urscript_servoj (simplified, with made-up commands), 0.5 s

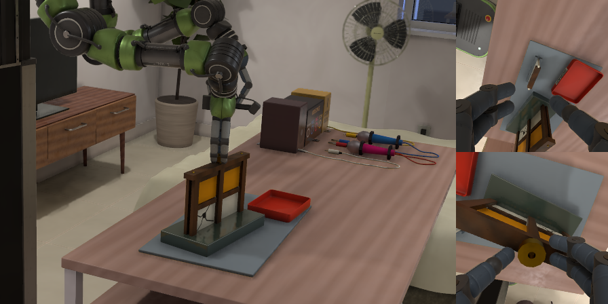R joints -12 37 55 37 -100 79, 642 -40 206, 2 -3 -100, 45 -89 3, 39, tips 0 -29 145, 12 28 146, -12 27 146. L joints 6 -3 121 -2 -76 -159, 501 243 263, 8 -19 -98, 92 39 0, 39, tips 0 29 146, 12 -27 147, -12 -27 147. Torso joints 843. Base. Camera 1440 -1504 700, -45 85 -28, 87 48 6
right: servoj([-0.2092, 0.6482, 0.9574, 0.6505, -1.7533, 1.3864])
right: rq_move(176)
right: set_thumb([0.000, -0.029, 0.145])
right: set_index([0.012, 0.028, 0.146])
right: set_middle([-0.012, 0.027, 0.146])
left: servoj([0.1101, -0.0590, 2.1098, -0.0316, -1.3251, -2.7814])
left: rq_move(176)
left: set_thumb([0.000, 0.029, 0.146])
left: set_index([0.012, -0.027, 0.147])
left: set_middle([-0.012, -0.027, 0.147])
set_torso([0.843])
set_base([0.000, 0.000, 0.0000])

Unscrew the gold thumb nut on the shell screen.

right: servoj([-0.2184, 0.4763, 1.2396, 0.5746, -1.3532, 2.1055])
right: rq_move(208)
right: set_thumb([0.000, -0.022, 0.145])
right: set_index([0.012, 0.021, 0.146])
right: set_middle([-0.012, 0.021, 0.146])
left: servoj([0.1096, -0.0575, 2.1074, -0.0323, -1.3247, -2.7811])
left: rq_move(174)
left: set_thumb([0.000, 0.030, 0.146])
left: set_index([0.012, -0.028, 0.147])
left: set_middle([-0.012, -0.028, 0.147])
set_base([0.000, 0.000, -0.0002])
